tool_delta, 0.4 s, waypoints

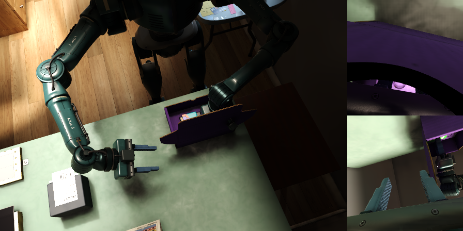R -108 792 191, 86 50 13, -14 -1 99, 54. L 107 934 372, 0 100 -1, -96 0 -27, 31. Base. Camera 1259, -5 92 39, 100 6 0

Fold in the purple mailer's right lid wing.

R500500500500500500500 L500499505500500500511 B500500500
